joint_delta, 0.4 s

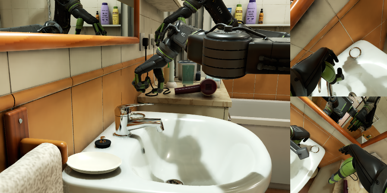R joints 100 48 -62 99 -107 99 -135, 518 -240 268, 0 0 -100, 100 0 0, 96, tips 15 -12 123, 21 106 124, 4 106 125, -13 107 122, -28 104 102. L joints 89 7 -81 78 54 -84 66, 576 -52 103, -1 0 -100, -100 7 1, 11, tips 17 -27 106, 18 -63 107, 6 -43 73, -10 -41 65, -21 -39 59. Torso joints 328. Camera 406 805 282, 20 -96 -21, -98 -21 1

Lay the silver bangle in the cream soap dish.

R501498500499500501501500 L471380434330484600497501t500499501i499497501m500500502r500500501l500500501
